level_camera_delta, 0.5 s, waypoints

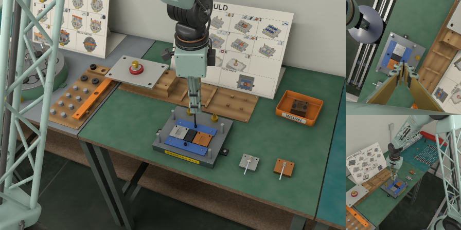R 2 759 770, 0 100 0, 15 0 99, 3. Base. Camera 1672, -7 72 70, 100 9 0

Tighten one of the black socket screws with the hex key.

R499500504500403500497 B500500500
